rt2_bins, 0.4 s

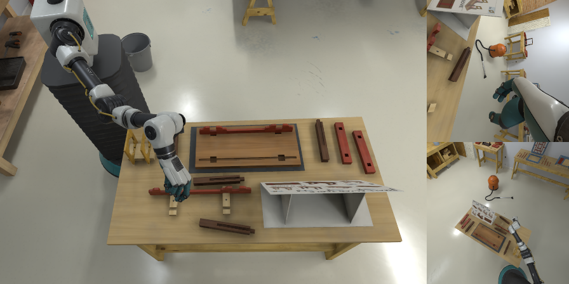R 361 -815 282, -43 -36 -83, 72 -69 -8, 29, tips 15 25 125, 24 69 126, 7 69 125, -10 41 66, -22 39 59. Base. Camera 486 -1181 1156, 3 52 -85, 98 -16 -6

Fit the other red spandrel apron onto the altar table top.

0 128 128 128 128 128 128 179 128 128 128 128 128 128 128 128 128 128 128 128 128 128 128 178 151 115
